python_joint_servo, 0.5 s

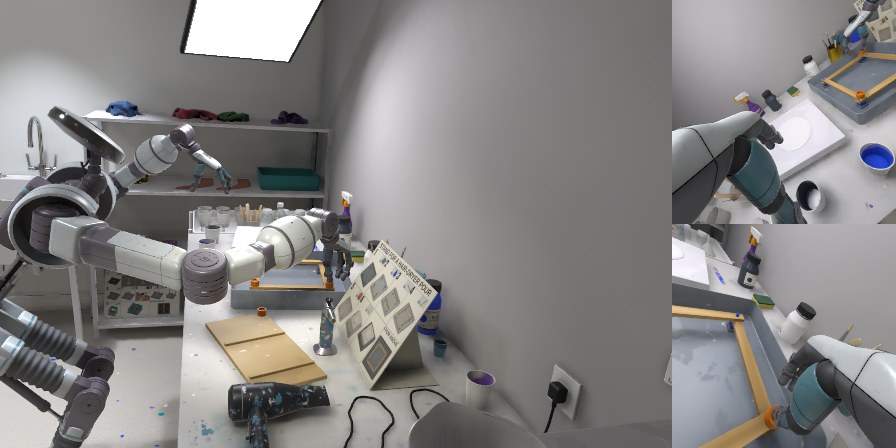R joints 117 37 -71 76 78 -64 2, 949 -160 887, 0 1 -100, 83 56 1, 34, tips 20 31 153, 30 85 155, 6 85 154. L joints 47 78 25 124 85 -92 21, 560 464 1048, 1 0 -100, -99 17 -1, 119, tips 21 14 152, 30 -130 154, 6 -130 154. Torso joints 275. Base. Camera 423 -1787 1560, 29 92 -27, 96 -28 8
right.servo_j([2.042, 0.651, -1.240, 1.324, 1.368, -1.111, 0.043])
right.gripper.move(0.034)
right.move_thumb(0.020, 0.031, 0.153)
right.move_index(0.030, 0.085, 0.155)
right.move_middle(0.006, 0.085, 0.154)
left.servo_j([0.818, 1.353, 0.439, 2.171, 1.479, -1.611, 0.364])
left.gripper.move(0.119)
left.move_thumb(0.021, 0.014, 0.152)
left.move_index(0.030, -0.130, 0.154)
left.move_middle(0.006, -0.130, 0.154)
torso.move(0.275)
base.move(0.000, 0.000, 0.000)

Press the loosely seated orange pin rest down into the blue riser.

right.servo_j([2.053, 0.654, -1.225, 1.335, 1.366, -1.130, 0.050])
right.move_thumb(0.022, 0.031, 0.154)
right.move_index(0.030, 0.086, 0.155)
right.move_middle(0.006, 0.084, 0.154)
left.servo_j([0.819, 1.350, 0.446, 2.173, 1.480, -1.616, 0.364])
